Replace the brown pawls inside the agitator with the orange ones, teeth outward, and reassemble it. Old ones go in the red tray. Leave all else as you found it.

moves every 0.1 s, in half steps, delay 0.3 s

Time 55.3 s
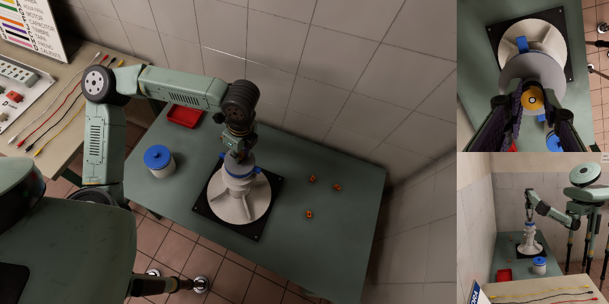C562 R501670340500600500438500422025e416624367

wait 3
R501500502500506500510
R501498502500518500500
R503498501500554500500
R502500499500592500500
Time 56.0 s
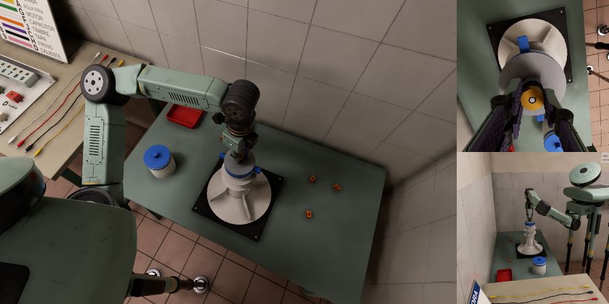C562 R501670340500600500439500421025e416623367

R500502500500608500500e521554524
R500500500500614500500
R500500500500616500500
R500500500500614500500e508522509
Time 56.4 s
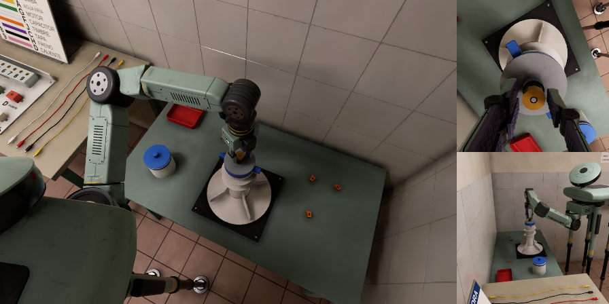C562 R501669340500600500413500450035e418628369

R500502500500614500500e501504502
R500502500502612499500e500500500
R500500500500614500500e496492498
R500500500500616500500e499496498
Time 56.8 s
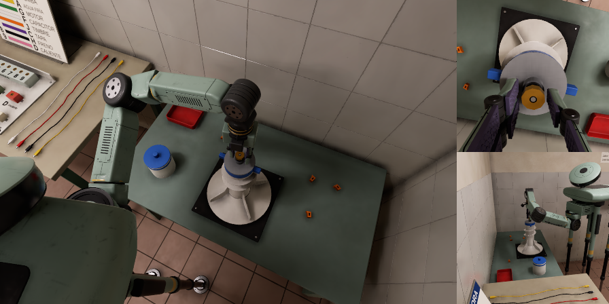C562 R501669341500600500406500534035e421637373

R499500498500612500500e500500500
R500500500500614500500e500500500
R500500500500616500500e501504502
R500500500500612500500e499496498
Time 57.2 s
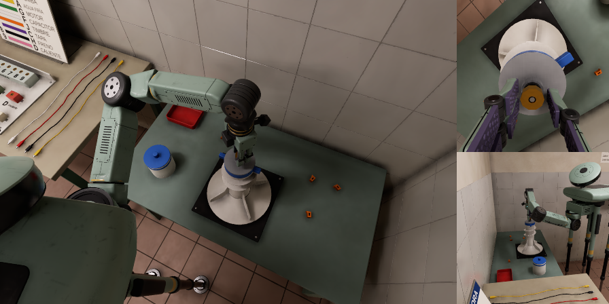C562 R501670341500600500464500593035e421636372

R500500500500612500500e501504502
R500498500500616500500e500500500
R500500500500614500500e500500500
R500500500500614500500e500500500
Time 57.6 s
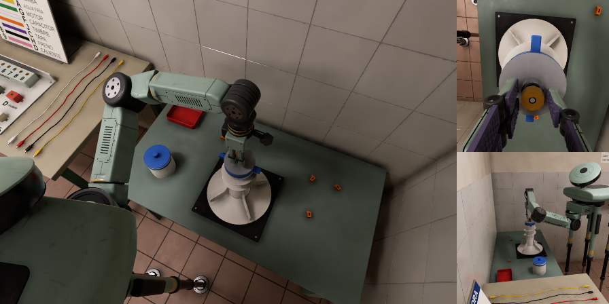C562 R501670340500600500546500589035e421636372

R500500500500616500500e499496498
R500500500500612500500e500500500
R500500500500612500500e501504502
R500500500500616500500e502498499
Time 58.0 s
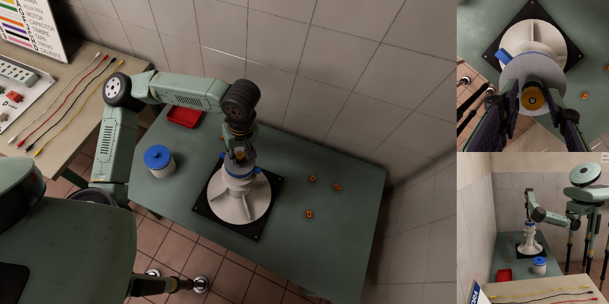C562 R501670340500600500598500521035e421637373

R500500500500614500500e500500500
R500500500500614500500e497498499
R500500500500616500500e507510503
R500500500500606500487
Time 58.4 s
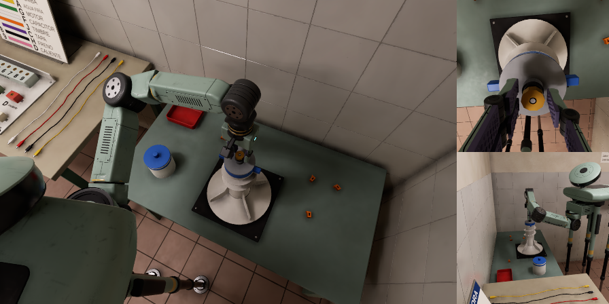C562 R501670341500600500580500440035e421637373

R500500500500568500500e508516504
R500500500500524500500e496492498
R500500500500460500500
R500500500500410500500
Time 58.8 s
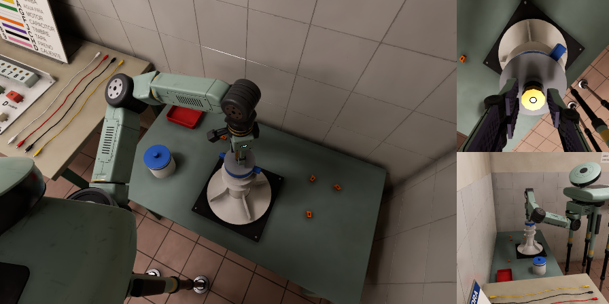C562 R501669340500600500510500401034e423639373

R500500500500390500500e475448481
R500500500500384500495
R500500500500382500500e484464484
R500500500500386500500e498492497
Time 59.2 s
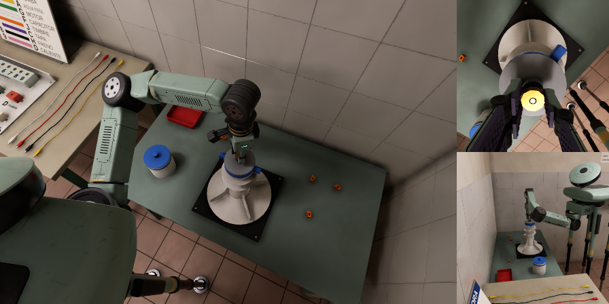C562 R501670340500600500531500405025e421635372

R500500500500386500500e502506503
R500500500500386500500e501504502
R500500500500382500500e500500500
R500498500500384500500e502506503
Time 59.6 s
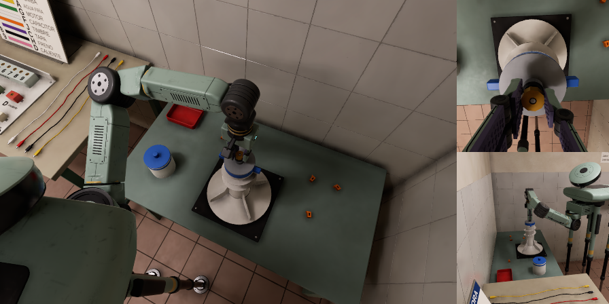C562 R501670341500600500593500462025e417628369

R502498499500384500500e499498498
R502498499500384500500e498494497
R502498499500384500500e501502502
R503498501499384498500e501502502
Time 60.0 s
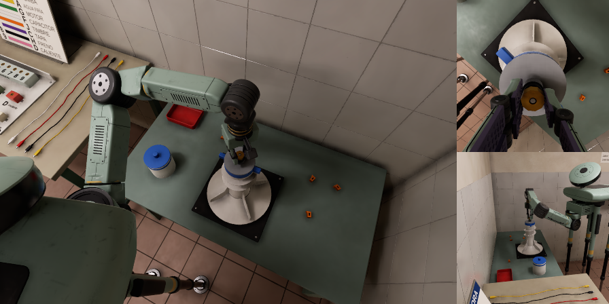C562 R501670341500600500589500546025e418629370

R503498501499384498500e500498500
R503498501500384500500e501504502
R503498501500386500500e499498498
R501498502499386498500e498496497
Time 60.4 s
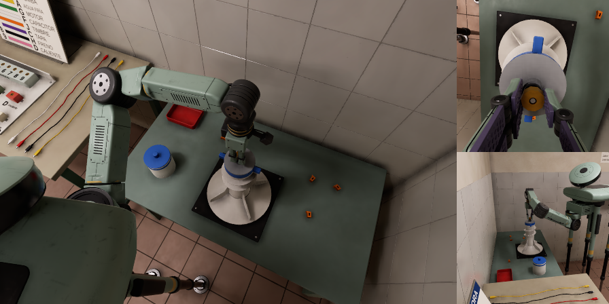C562 R501669340500600500522500598025e417628369

R501498502502384499500e499504503
R501498502502386499500e501502502
R501498502500384500500e499496498
R501498502500384500500e499496498
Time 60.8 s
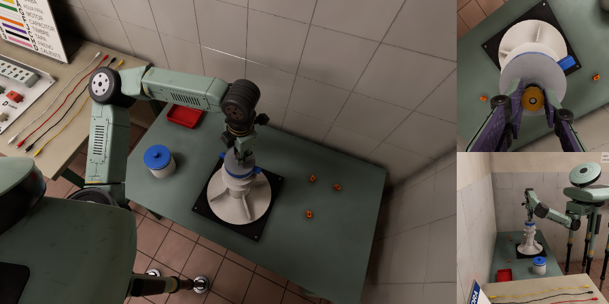C562 R501669340500600500439500579025e417628369

R501498502502382499500e498494497
R501498502500382500500e500498500
R501498502500386500500e494482492
R499498503500392500500
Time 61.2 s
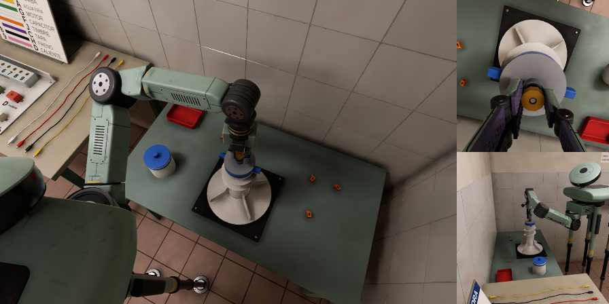C562 R501669340500600500400500506025e418628369

R499498503500430500500
hold
R498498501501496502500
hold
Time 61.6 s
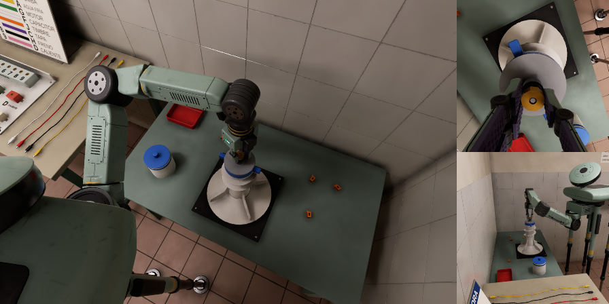C562 R501669340500600499430500429025e416624367

hold
R499498503500504500510
R499498503500516500500
R498498501502554499500e510528515
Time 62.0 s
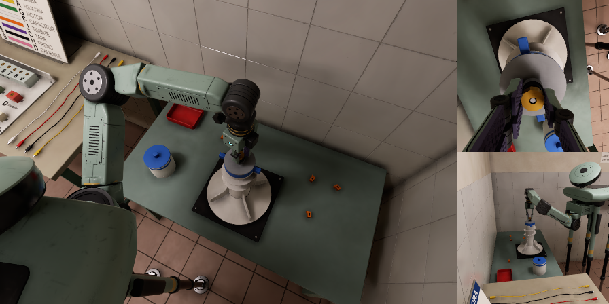C562 R501669340500600500438500421025e415622366

R499500498500594500500
R500502500501610502500
R502502499501612502500e525552522
R502500499500614500500
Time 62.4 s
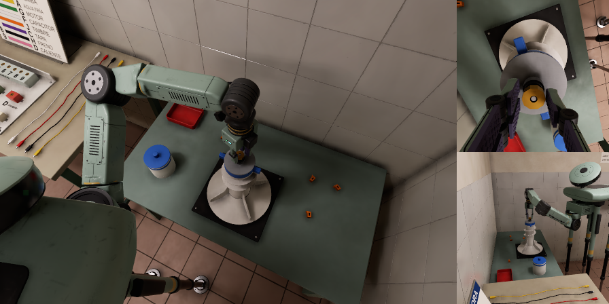C562 R501669341500600500424500435035e416625368

R500500500500616500500e510522508
R500500500500612500500e500500500
R499500498500614500500e500502500
R500500500500614500500e499496498
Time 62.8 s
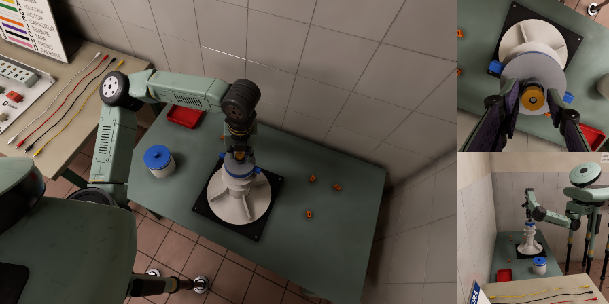C562 R501669340500600500401500513035e421636372

R501500502502614499500e501504502
R500500500502612499500e500500500
R500502500500614500500e498502501
R500500500500614500500e501504502
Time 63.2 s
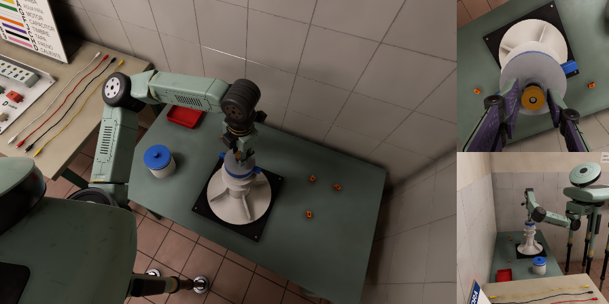C562 R501669340500600500445500584035e421636372

R500500500500616500500e500500500
R500500500500616500500e499496498
R500500500500614500500e501494497
R500500500500612500500e500500500
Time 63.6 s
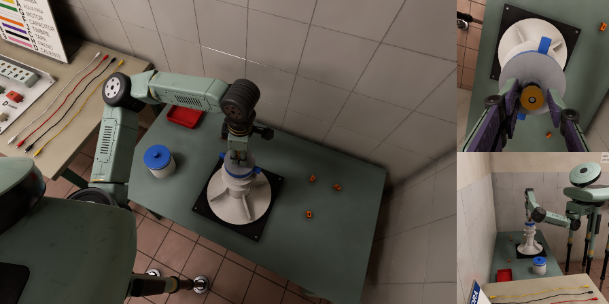C562 R501669341501600500526500597035e421637373

R500500500500614500500e503504501
R500500500500616500500e500498500
R500500500500616500500e504506502
R500500500502614499500e500500500
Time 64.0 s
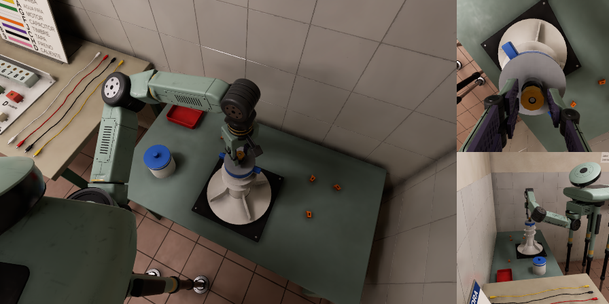C562 R501669340500600500590500543035e421636372

R500500500500614500500e500500500
R500500500500614500500e502498499
R500500500500614500500e498492497
R500500500500612500500e503504501
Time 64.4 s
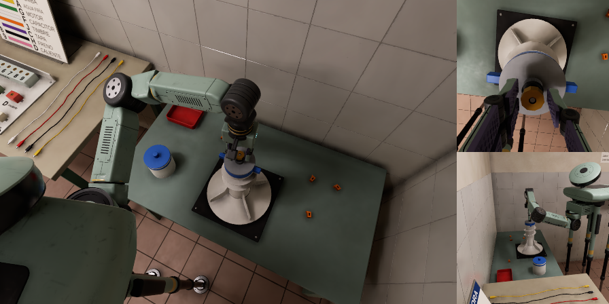C562 R501669340500600500591500459035e421637373

R500498500500608500487
R500500500500572500500
R500500500502524499500
R500500500502460499500
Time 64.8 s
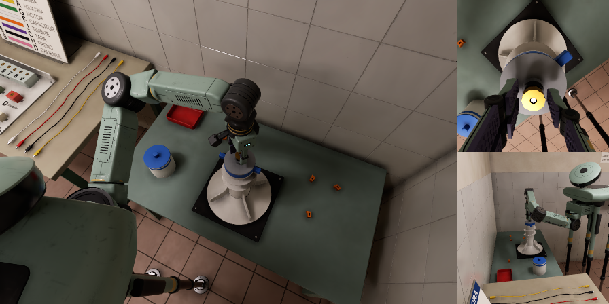C562 R501669340500600500529500404035e421637373

R498500501500410500494
R498500501498386501500
R498500501498384501500e476446480
R500500500500382500500e480456482
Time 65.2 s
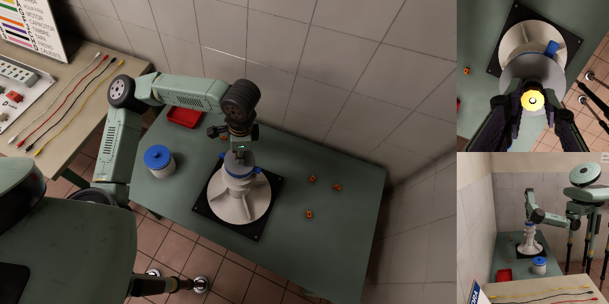C562 R501669340500600500510500400025e423639373

R500500500500382500500e490476490
R500500500500384500500e498494497
R500500500500386500500e499496498
R500500500500384500500e499498498
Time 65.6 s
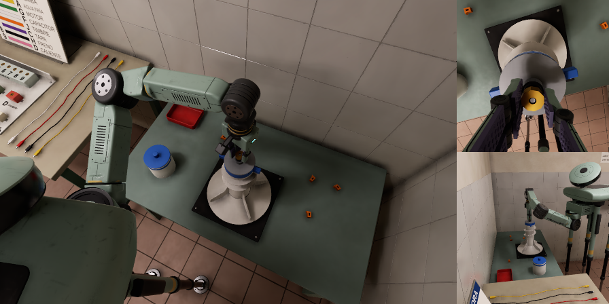C562 R501669341500600500582500442025e418629370

R500500500500382500500e502506503
R500500500500384500500e499496498
R502500499500382500500e498492497
R502500499500386500500e501504502
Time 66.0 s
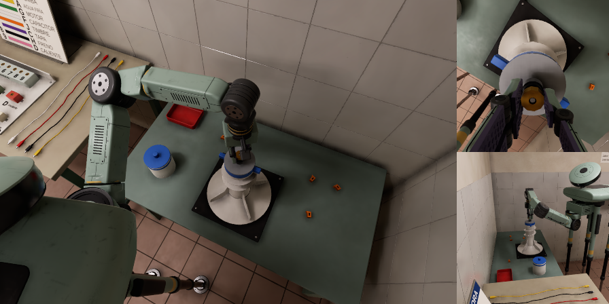C562 R501669341500600500597500526025e417628369

R502500499499386498500e501504502
R502500499499384498500e500500500
R503500501500382500500e502504503
R503500501500384500500e499496498
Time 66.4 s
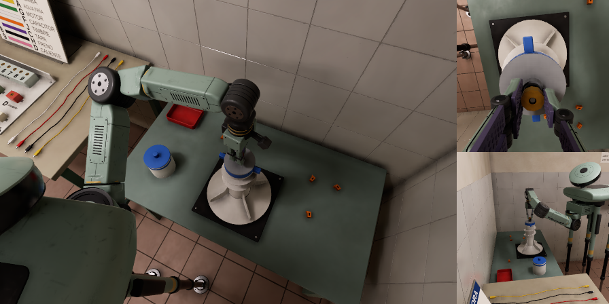C562 R501669340500600500543500590025e417628369

R503500501500382500500e499496498
R503500501500384500500e501504502
R501500502500384500500e501502502
R501500502500386500500e500500500
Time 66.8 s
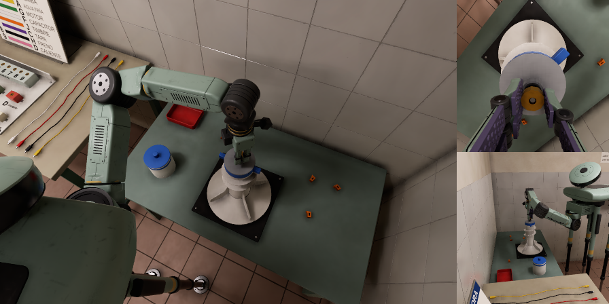C562 R501669340500600500459500591025e417627369

R501500502502384499500e501506502
R501500502502386499500e499496498
R501500502500384500500e498494497
R501500502500382500500e490480490
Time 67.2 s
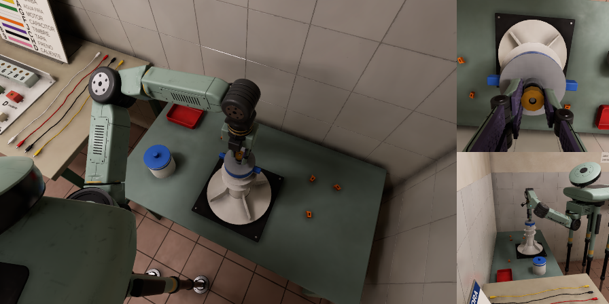C562 R501669340499600500404500527025e418628369

R499500503500392500500
R499500503500432500500
hold
hold
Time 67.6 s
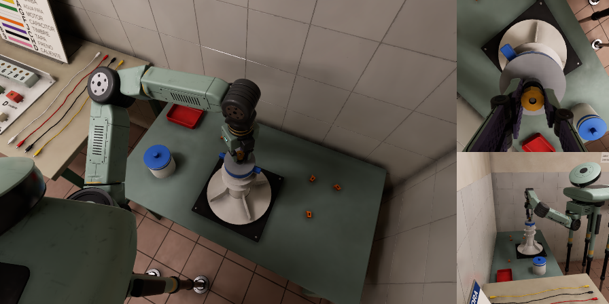C562 R501669340500600500417500444025e417626368

hold
R500500500500500500500
hold
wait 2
R498500501500504500510e502510506
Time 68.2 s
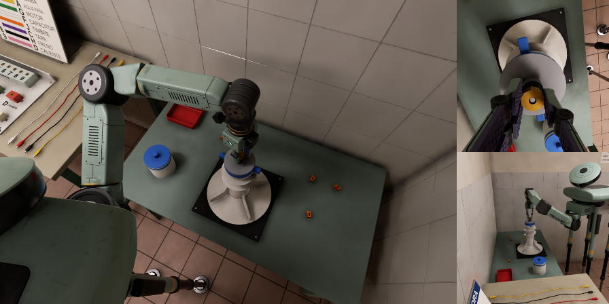C562 R501669340500600500438500422025e415622366

R499500503500516500500e506522513
R499500503500552500500
R499500503500588500500e517546522
R499500503502606499500
R500500500500610500500
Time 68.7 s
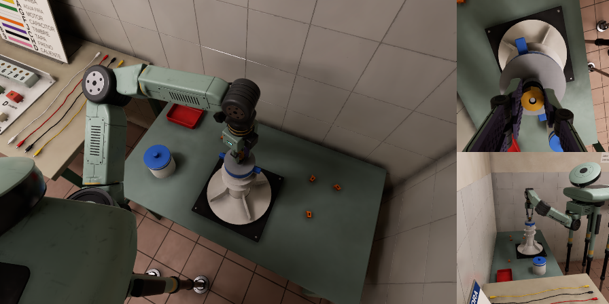C562 R501669340500600500430500428025e416624367

R501500497500610500500
R502500499500610500500e514526510
R500500500500608500500e504504502
R500500500500610500500e499494498
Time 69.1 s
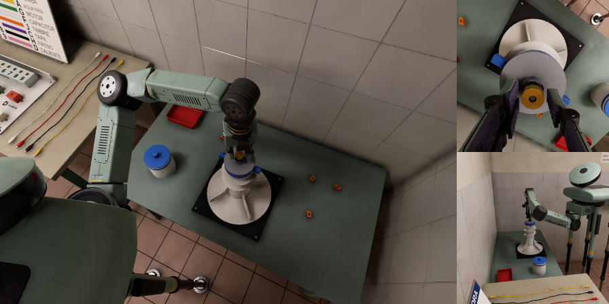C562 R501669341500600500400500498035e420633371

R500500500502608499500e500502500
R500500500502610499500e499496498
R500500500500610500500e502498499
R500500500500610500500e500500500
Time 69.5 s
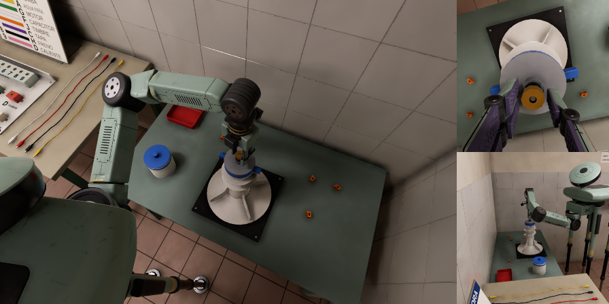C562 R501669340500600500430500572035e421636372

R500500500500608500500e497498499
R500500500500610500500e500500500
R500500500500610500500e501504502
R500500500500610500500e504506502
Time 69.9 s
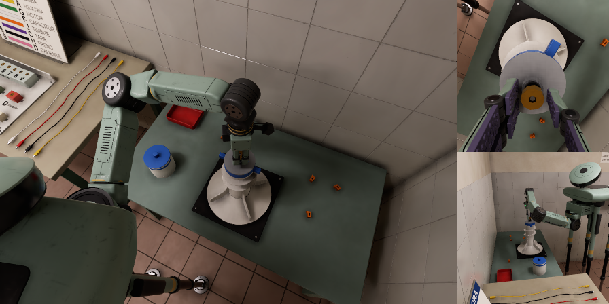C562 R501669340500600500506500600035e421636372

R500500500500610500500e502498499
R500500500500600500480e501504502
R500500500502568499500e500502500
R500500500500522500500e495490496
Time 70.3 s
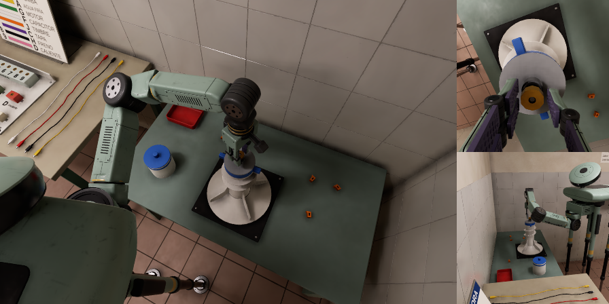C562 R501669340500600500577500564035e422637373

R500500500500462500500
R500498500500412500500
R500498500500390500500
R500498500500388500500e484462484
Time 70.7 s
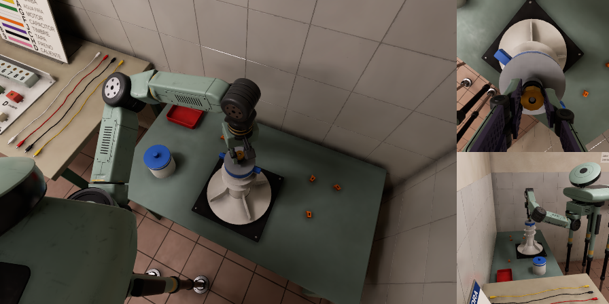C562 R501669340500600500595500532026e421636372

R500498500500390500500e495490496
R500496500500390500500e502506503
R500496500500390500500e500500500
R500496500500388500500e500500500
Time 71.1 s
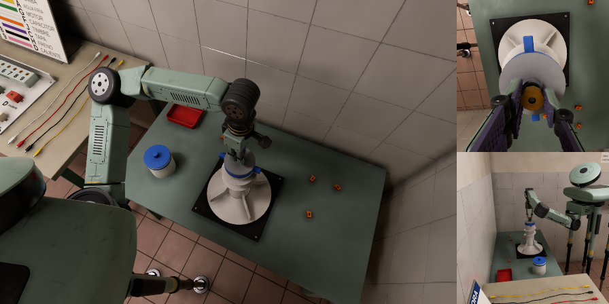C562 R501669341500600500542500591025e417628369

R500496500500390500500e498494497
R500496500500390500500e499496498
R502496499500388500500e504504502
R502496499500388500500e502498499
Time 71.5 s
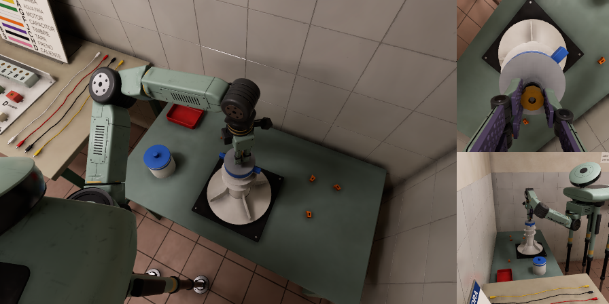C562 R501669341500600500461500592025e418628369

R503494501500388500500e499496498
R501494502500386500500e500500500
R501494502500388500500e502498499
R501494502500388500500e502498499
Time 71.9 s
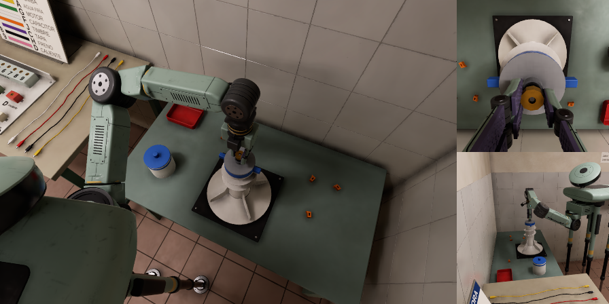C562 R501669340500600500406500533025e418628369

R501494502502388499500e495480489
R501494502500398500500
R501496502500436500500
R501498502500476500500
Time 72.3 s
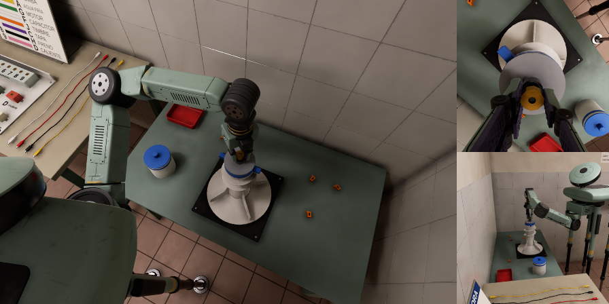C562 R501669340500600500413500452025e417628369

hold
hold
R501476502
R501454504
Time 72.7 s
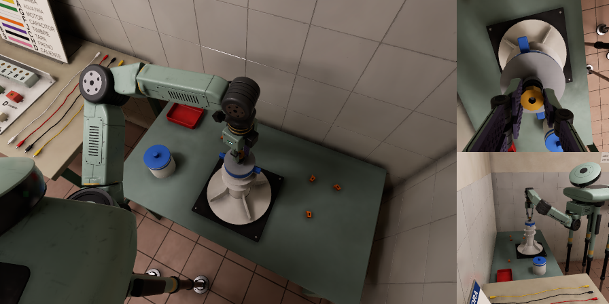C562 R501668340500600500438499422025e416622366

R501452516
R504468531e504498499
R507494553e504514509
R508522572
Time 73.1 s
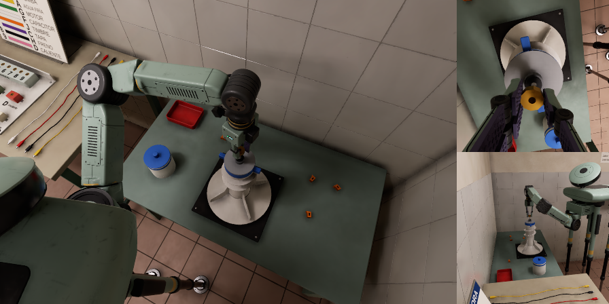C562 R501662341500600500438500422025e416620365

R511550587
R513568597
R512580596
R510588590
